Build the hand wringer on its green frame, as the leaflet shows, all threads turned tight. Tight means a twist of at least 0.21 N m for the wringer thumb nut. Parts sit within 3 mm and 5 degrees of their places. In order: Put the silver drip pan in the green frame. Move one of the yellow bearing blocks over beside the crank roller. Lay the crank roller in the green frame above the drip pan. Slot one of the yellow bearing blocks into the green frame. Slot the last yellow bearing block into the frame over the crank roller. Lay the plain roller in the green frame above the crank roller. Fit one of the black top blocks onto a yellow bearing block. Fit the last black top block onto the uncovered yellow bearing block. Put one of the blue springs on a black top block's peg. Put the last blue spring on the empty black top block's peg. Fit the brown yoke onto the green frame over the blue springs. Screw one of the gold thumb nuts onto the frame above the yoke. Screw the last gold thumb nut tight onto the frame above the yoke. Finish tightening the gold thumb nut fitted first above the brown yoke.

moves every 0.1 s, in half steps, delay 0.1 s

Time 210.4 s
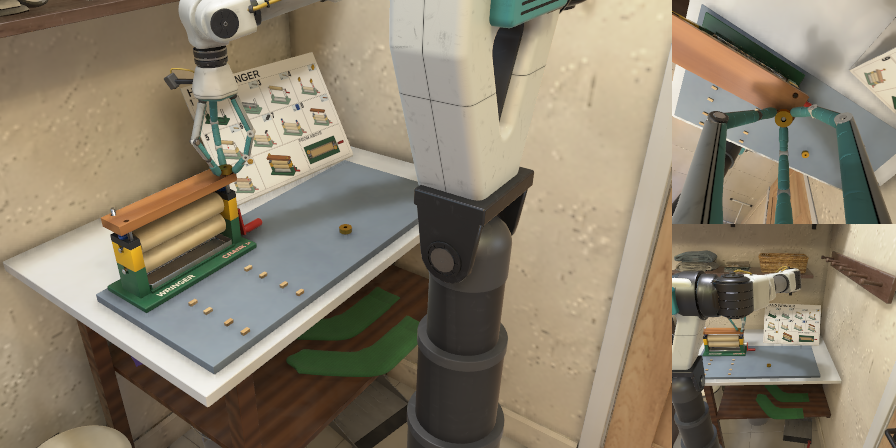C529 R443624530500600500562500578026t500480699i516509699m482510699e531533549

Rt500494500i505503500m495503500
Ri505503500
Rt500496501
Ri502501500
R501498497500492500500
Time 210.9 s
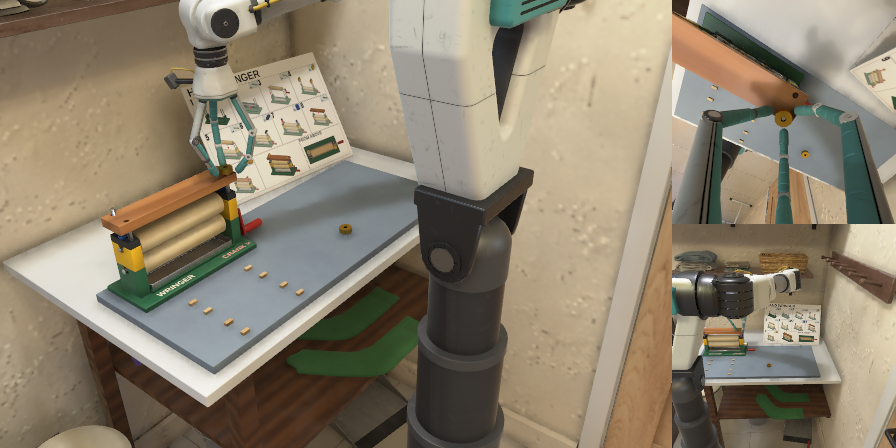C529 R443624530500600500562500579038t500474699i522513699m478513699e531533549

R501498497500476500500
R501500497500446500500
R500500496500410500500e500498500
R499498496500382500500
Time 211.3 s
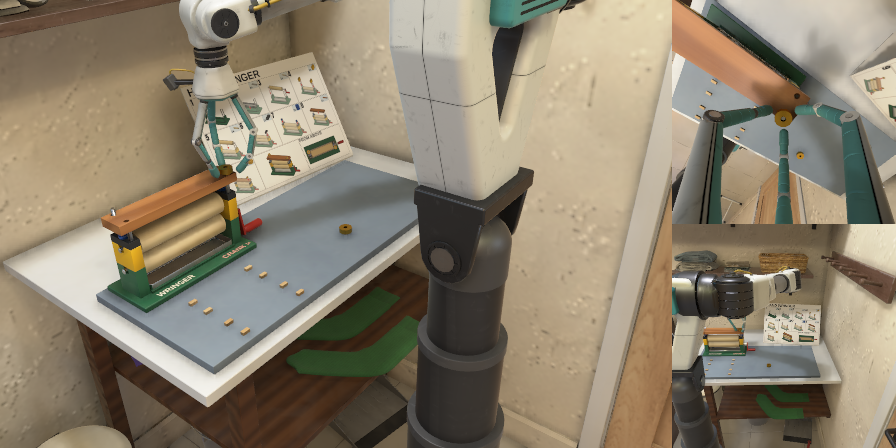C529 R443624530500600500551500586039t500474700i522513699m478513699e531533549

R499496496500366500500e503490501
R499496498500360500500
R501498497500358500500e503492501
R501498497500358500500
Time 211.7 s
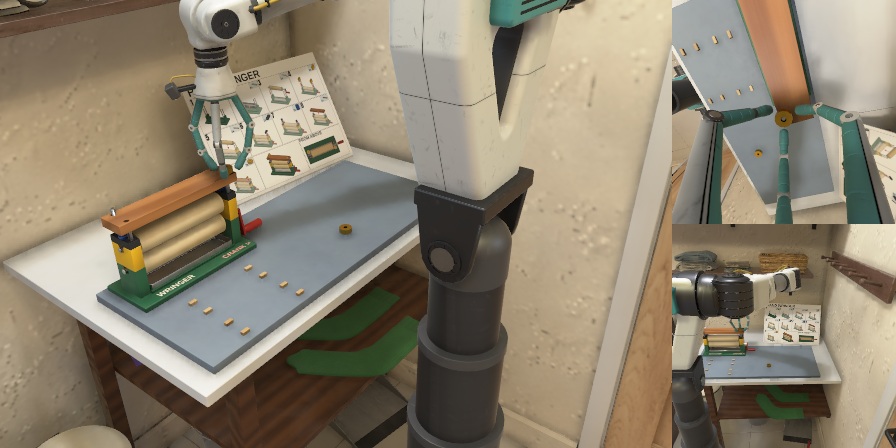C529 R442624530500600500482500598039t500474700i522513699m478513699e530532549

R500498496500358500500e503492501
R500498496500358500500
R500498496500358500500
R501498497500358500500e496492500
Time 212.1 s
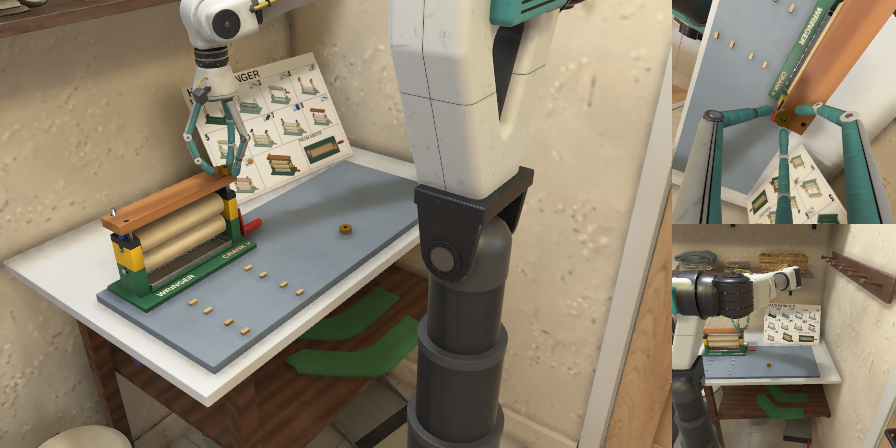C529 R443625530500600500422500562039t500474700i522513699m478513699e530531549

R501496497500358500500
R499496498500358500500
R501498497500358500500
R501498497502358499500e500494500
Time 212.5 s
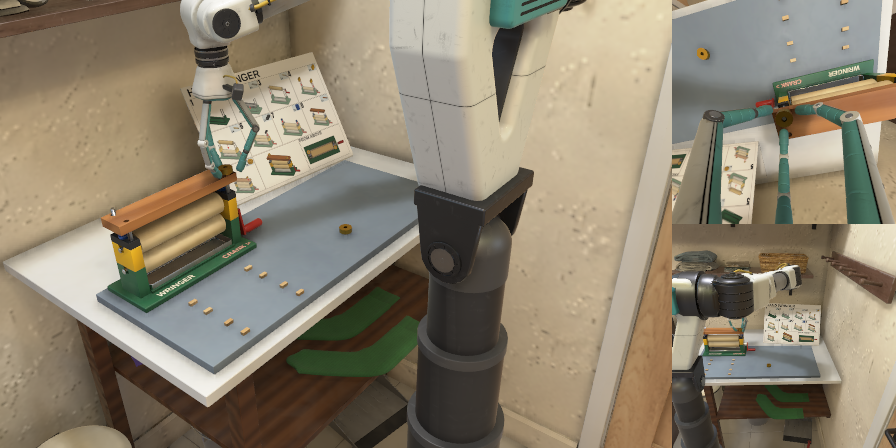C529 R443624530500600500403500475039t500474700i522513699m478513699e530530549

R501498497502358499500
R499496496500358500500
R499498496500358500500e497494499
R500498496500358500500
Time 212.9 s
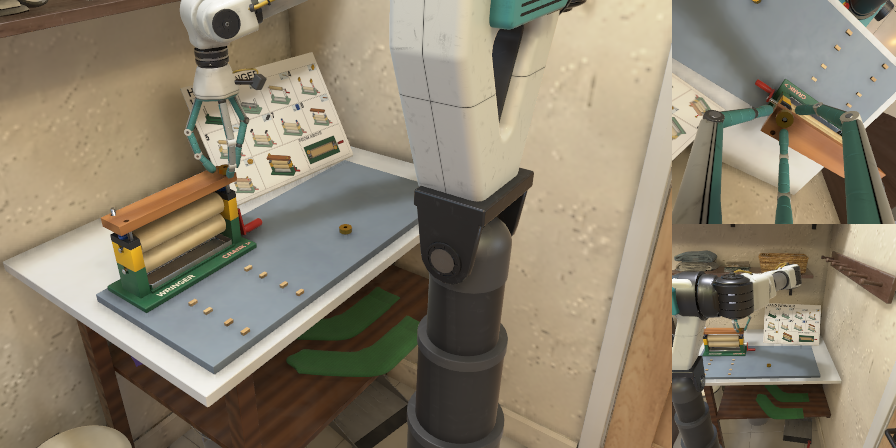C529 R443625530500600500452500412039t500474700i522513699m478513699e530529549

R500498496500358500500
R500498496500358500500e500496500
R501498497500358500500
R501498497500358500500t500506500i496497500m505498500
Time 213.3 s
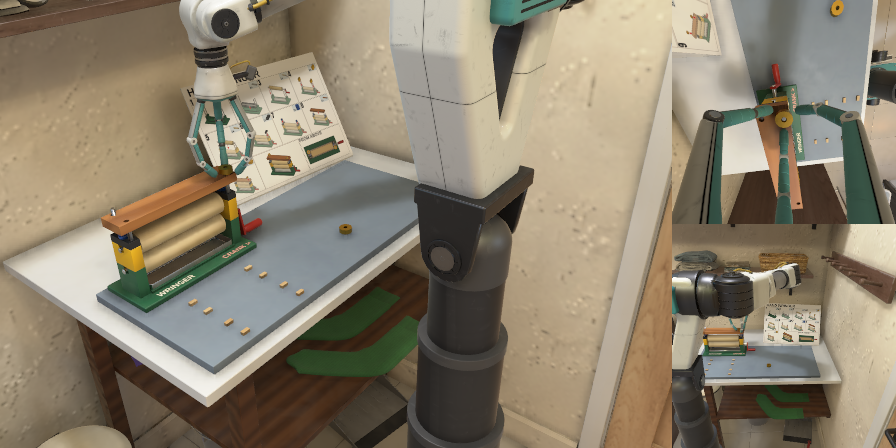C529 R443625530500600500532499405039t500474700i522513699m478513699e530528549

R501496497501358502500t500511500i491495500m509495500e503496501
R501496497501358502500t500504499i496498499m504498499
R501496497501358502500t500508497i489494497m511493497
R500498496502384499500t500514495i483490494m518490493
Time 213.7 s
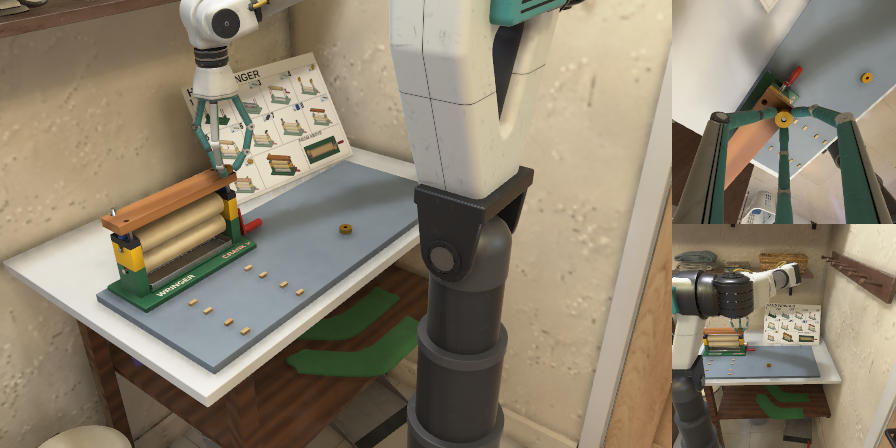C529 R443625530500600500586500449025t500481700i517510699m483510699e530528549

R499498496500426500500t500516495i481488493m520489493
R500498496500490500500i483490493e500496500
R500498496500554500500m520489492e500494500
R500498496500600500500
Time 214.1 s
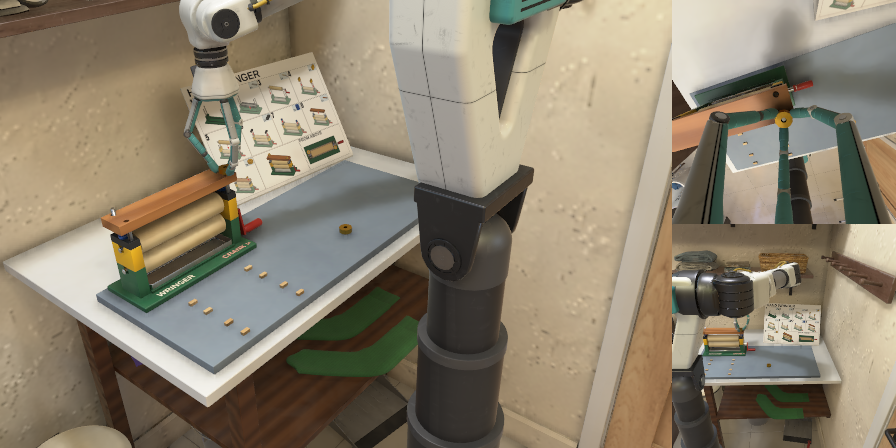C529 R442625530500600500600500507021t500483698i514508698m485509699e529528549

R500498496500624500500i481492493
R501498497500632500500t500509498i487496496m512491496
R501498497500634500500e503506501
R501498497500636500500
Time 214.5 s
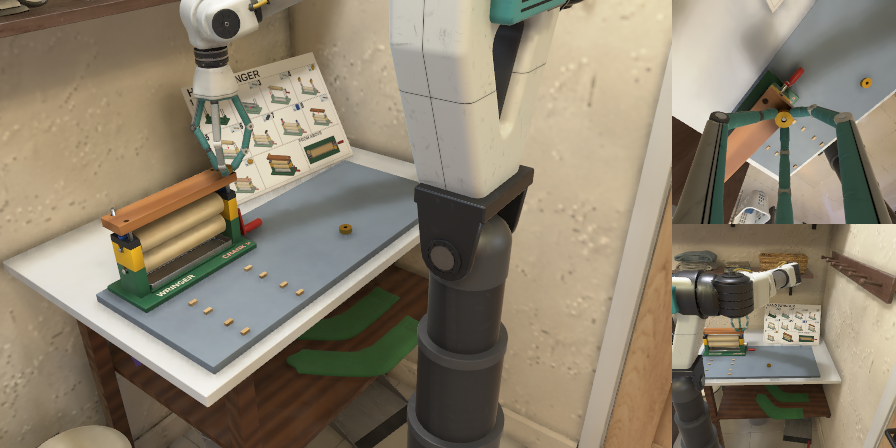C529 R443625530500600500584500446021t500483698i515508698m486510698e530528549

R500498496500636500500t500509497
R499498496500636500500e500504500
R499498498500636500500
R499498498500636500500
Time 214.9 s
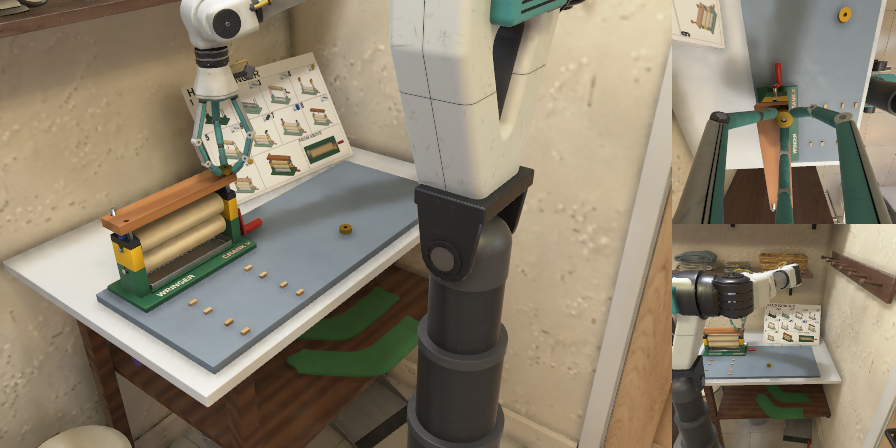C529 R443625530500600500522500402021t500483698i515508698m485509699e530529549

R499498498500636500500e500504500
R499498498500636500500i486496495m512490495
R499498498500636500500
R499498498500634500500t500510497i483494495m514488494e503506501
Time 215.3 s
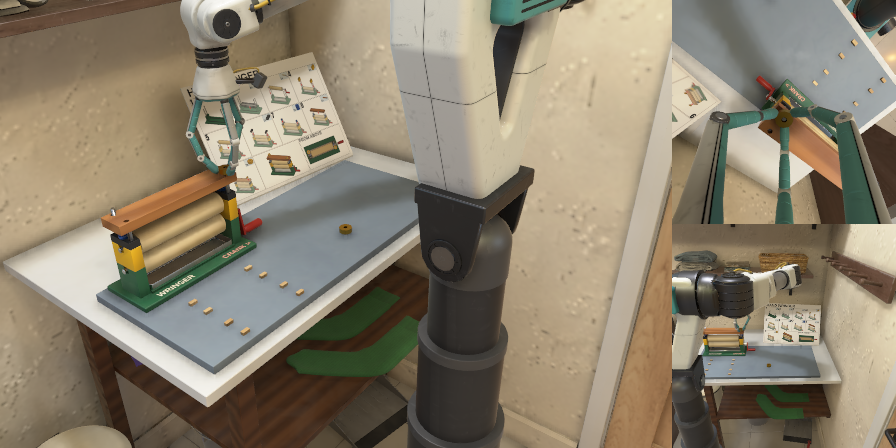C529 R443625530500600500446500416022t500483698i515509698m485510699e530529549

R499498498500634500500t500512496i481493494m516487493
R499496498500636500500t500514496i479492493m518487492
R499496498500636500500e500504500
R500498500500636500500
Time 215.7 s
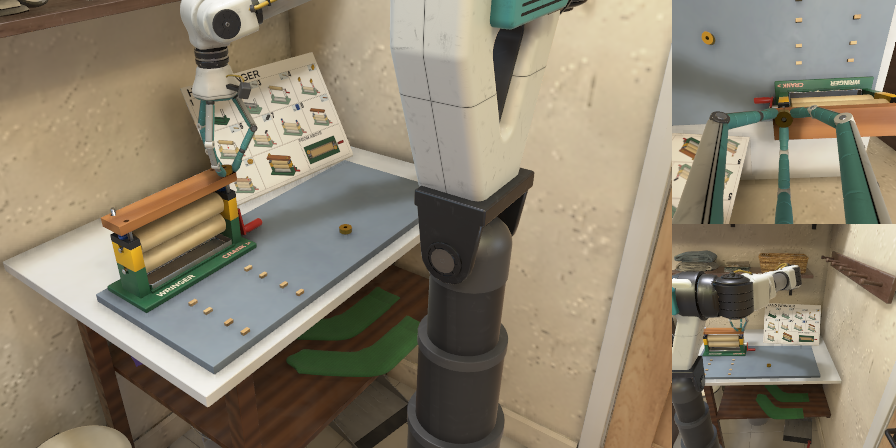C529 R443625530500600500403500478021t500483698i514508698m485509699e530530549

R500498500500636500500i480493493m519487492
R500498500500636500500e500506500
R502496499500636500500
R502496499500636500500
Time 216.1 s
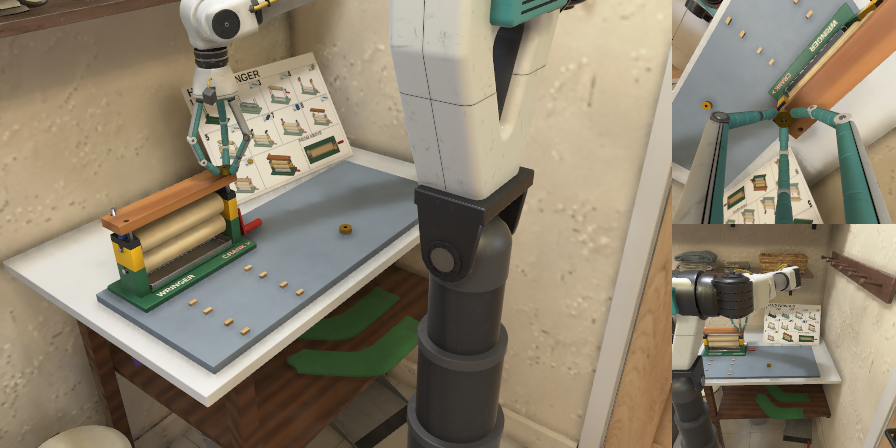C529 R442625530500600500410500544021t500483699i514509698m485509699e530531549

R502496499500636500500e503506501
R502498499500636500500
R502496499500636500500
R502496499500636500500e500506500
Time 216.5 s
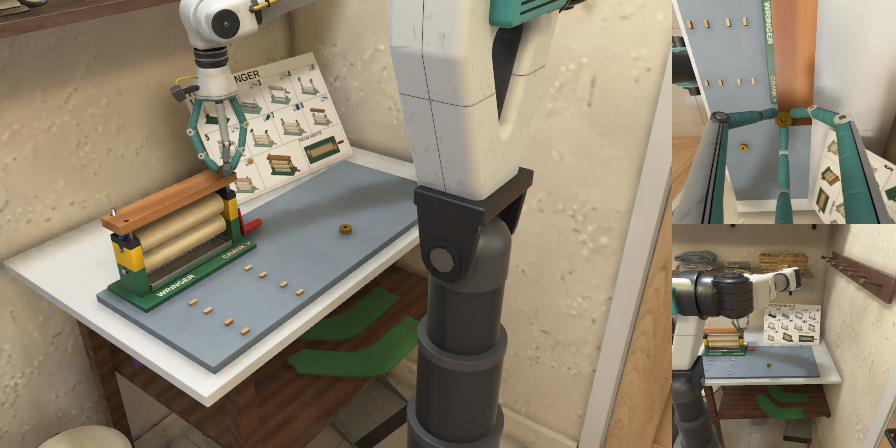C529 R442625530500600500477500597021t500483699i514509698m485508699e531532549

R501496497500636500500
R503496497500612500500
R503496497500570500500
hold
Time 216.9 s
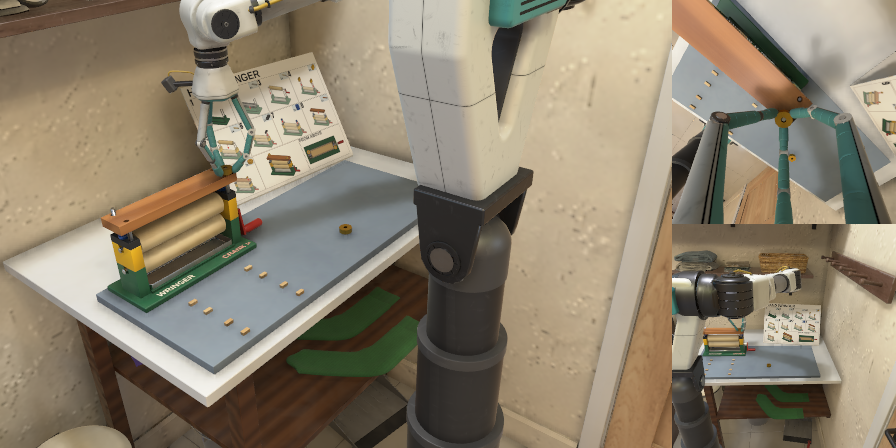C529 R442625530500600500544500590021t500483699i514509698m485508699e531533549

hold
hold
hold
Rt500511497i485494495m515491495
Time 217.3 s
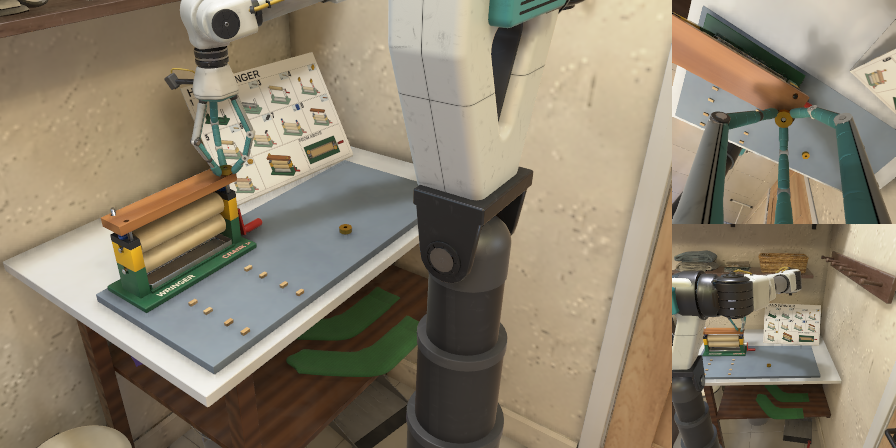C529 R442625530500600500562501578023t500482699i515509699m484509699e531534549

Rt500504499i495498499m505497499
Rt500499500i501500500m499500500
Rt500499500i501501500m499500500
Rt500499500i501501500m498501500
Rt500498500i501501500m498501500
Rt500494500i505503500m495503500
Rt500494500i505503500
Ri504503500m497503500
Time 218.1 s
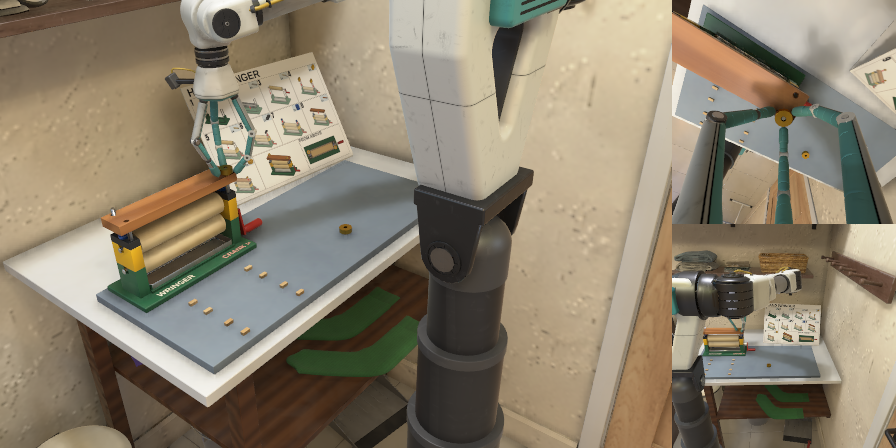C529 R443624530500600500562500579030t500478699i518510699m481510699e531534549

Ri502501500
R499498496502498499500m499501500
R499500496502484499500
R501500497500464500500
R501500497500428500500e503494501
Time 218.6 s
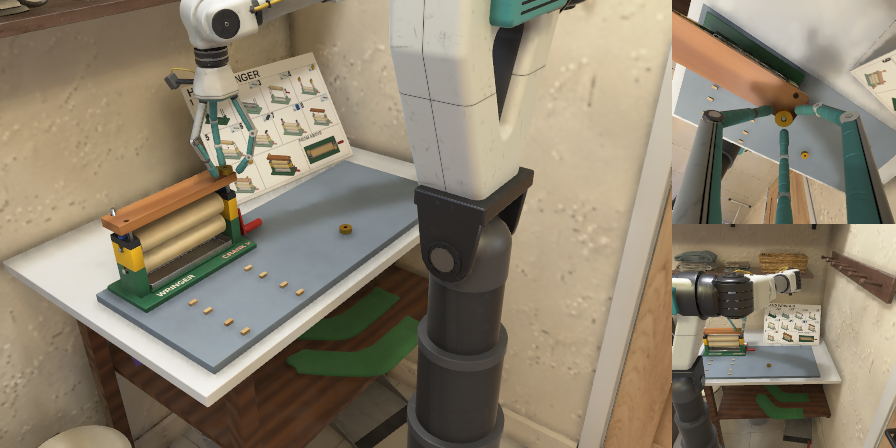C529 R443625530500600500560500580039t500474699i522513699m478513699e531534549

R501498497500394500500
R501498497500372500500
R499496496500362500500e500494500
R499496496500360500500
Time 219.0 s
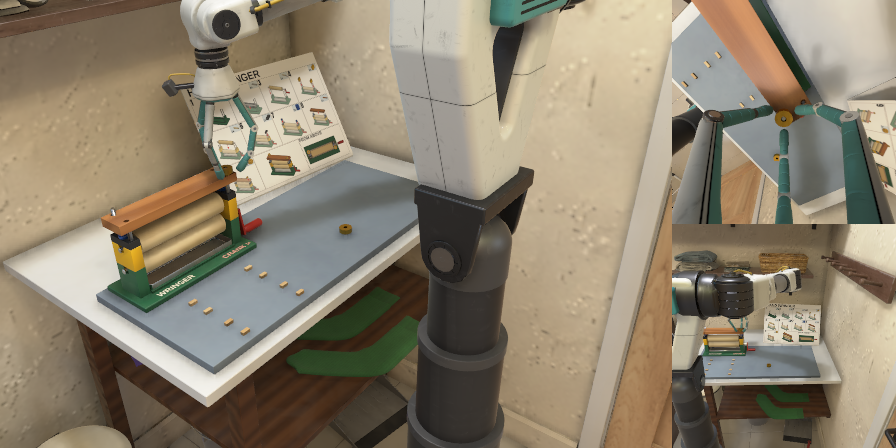C529 R443625530500600500512500599039t500474699i522513699m477513699e531533549

R499496496500360500500e496488500
R500498496500358500500
R501498497500358500500
R501498497500358500500e500496500
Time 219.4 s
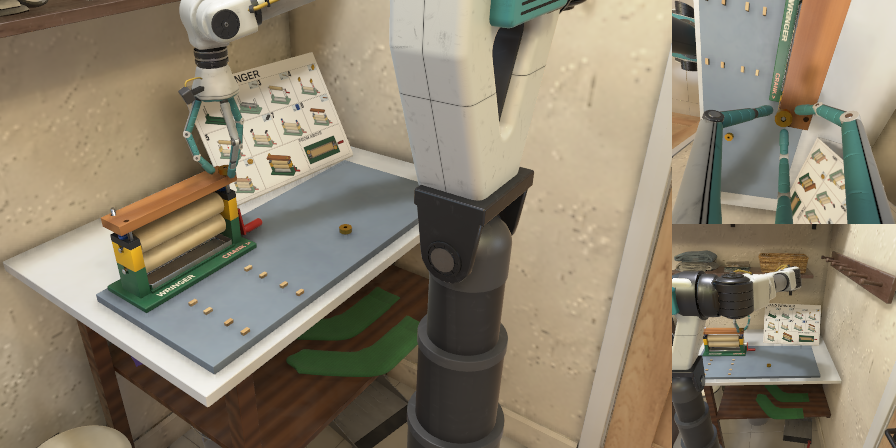C529 R442625530500600500437500577039t500474699i522513699m477513699e530531549

R501496497500358500500
R501498497500358500500e500492500
R500498496500358500500
R499498498500358500500
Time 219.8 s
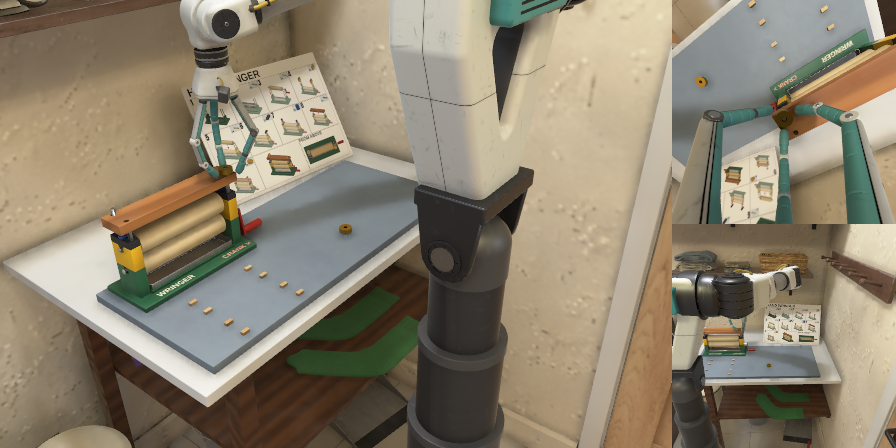C529 R443625530500600500401500516039t500474699i522513699m477513699e530531549

R501498497500358500500e500494500
R501498497500358500500
R500498496501358502500
R500498496500358500500e500494500
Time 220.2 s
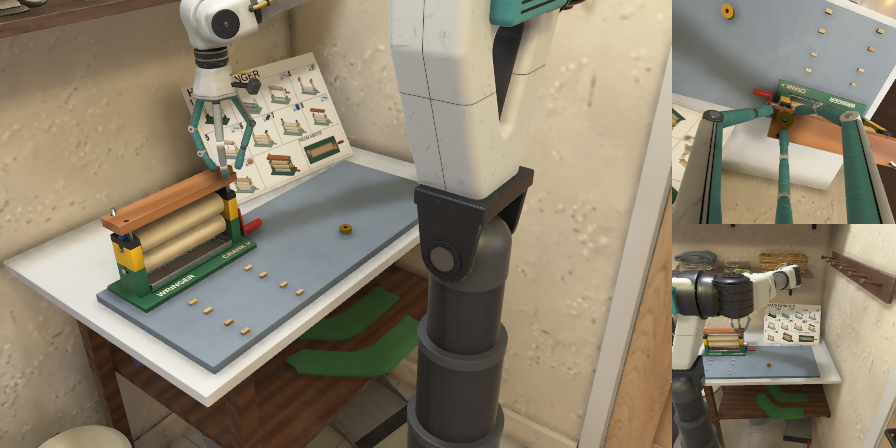C529 R443625530500600499421500439039t500474699i522513699m477513699e530529549

R500498496500358500500
R499496496500358500500
R500496496500358500500e500494500
R501496497501358502500
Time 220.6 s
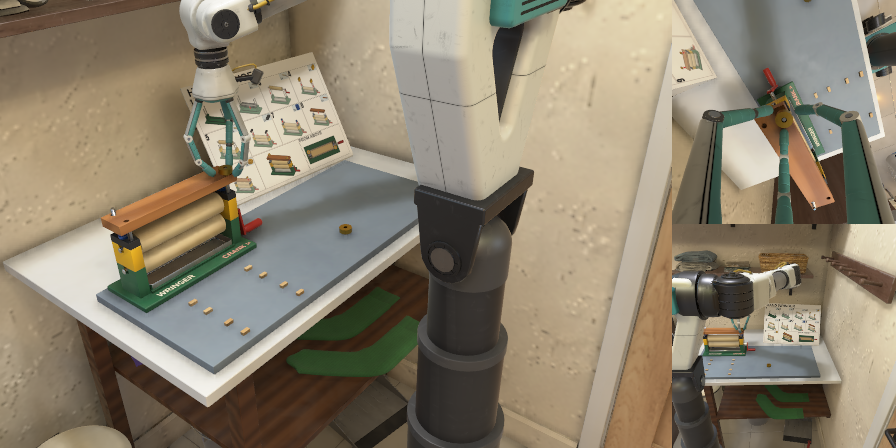C529 R443625530500600499501499400039t500474699i522513699m477513699e530529549

R501498497501358502500t500502500i498499500m502499500
R501498497501358502500t500508500i493496500m507496500e503496501
R501498497502358499500t500501500i498499500m502499500
R499498498502358499500t500506499i492495498m509495498
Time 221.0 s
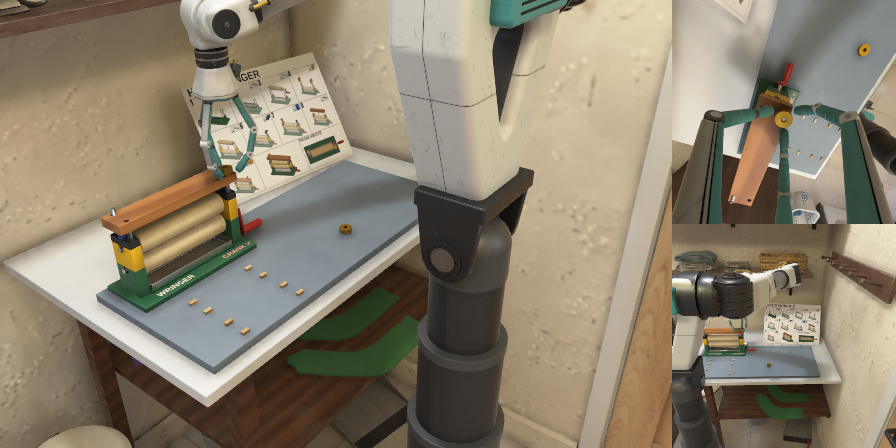C529 R443625530500600500567500425037t500475699i521512699m478513699e530528549

R499498496500366500500t500503500i498499500m503498500e497494499
R500498496500404500500i497498501m499500501
R499496498500454500500t500499500i500499500m501500500
R501498497500524500500t500506498i491494497m510495497
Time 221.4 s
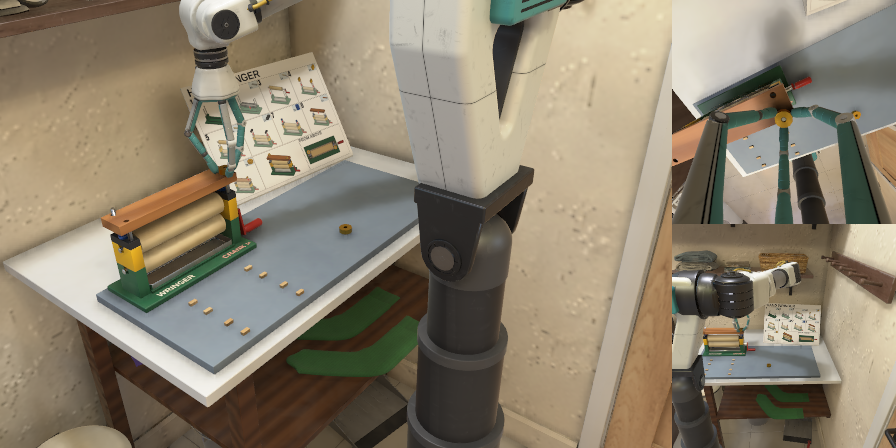C529 R443625530500600500600500501025t500481699i516510699m483510700e529527548

R500498496500580500500t500511496i486492494m515491494
R500498496500616500500t500508498i489494496m511493496e503506501
R501496497500630500500t500509497i486494495m512491495
R501496497500634500500
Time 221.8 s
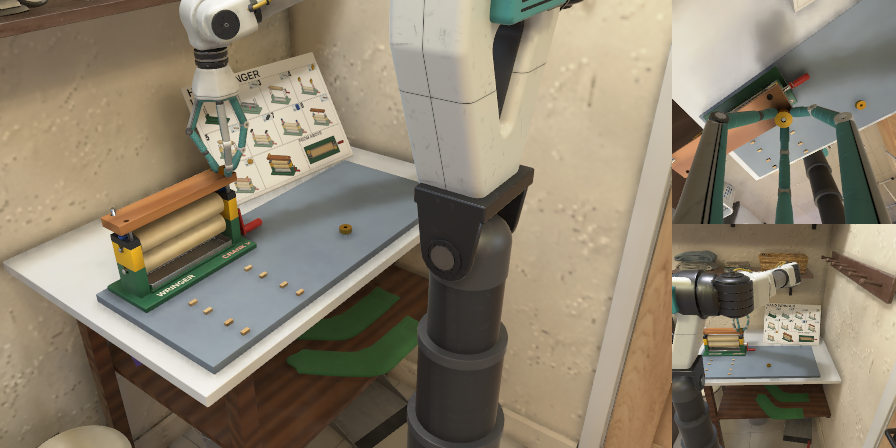C529 R443625530500600500596500472022t500483698i516508699m486510699e529528548

R499496498502634499500e500504500
R499496498502634499500
R499496496502636499500
R499496498500636500500e503504501
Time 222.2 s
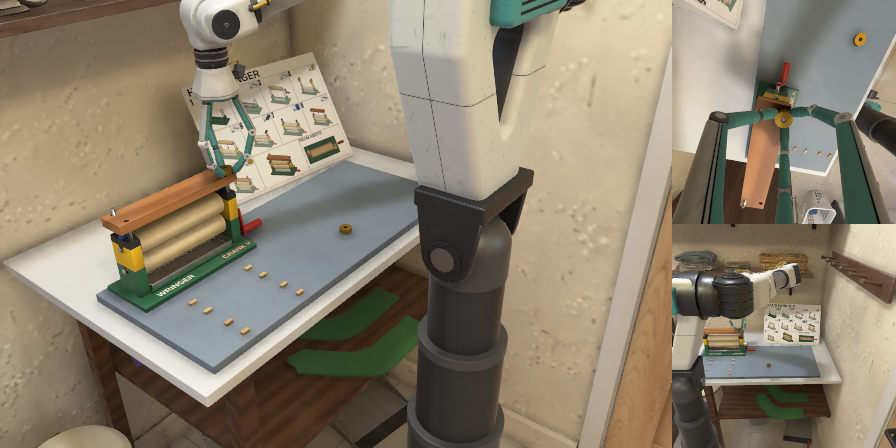C529 R443625530500600500557500418022t500483698i515508699m485510699e529528549

R499496498500636500500t500509497i484494494m513489494
R499496498500636500500t500511497i482493494m515488494
R499496498500636500500t500513496i480491492m517487492e503502501
R499496498500636500500i479491492
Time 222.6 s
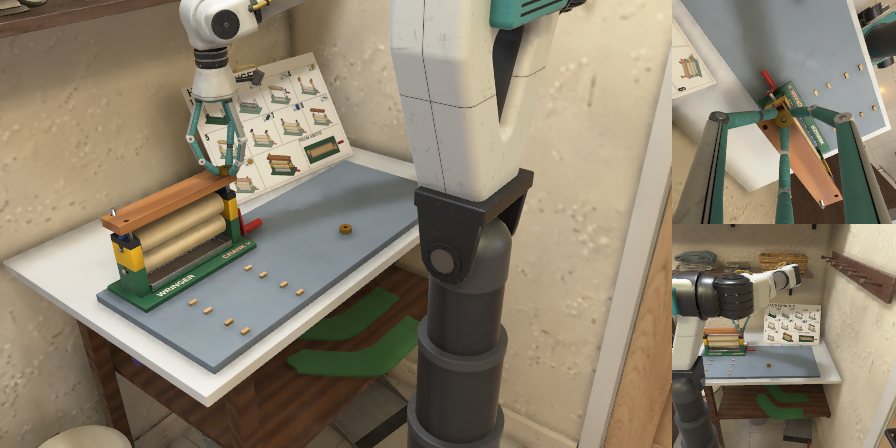C529 R443625530500600500473500404022t500483698i515508699m486509699e530529549

R499496498502636499500
R499496498502636499500
R499496498502636499500e500504500
R502496499501636502500
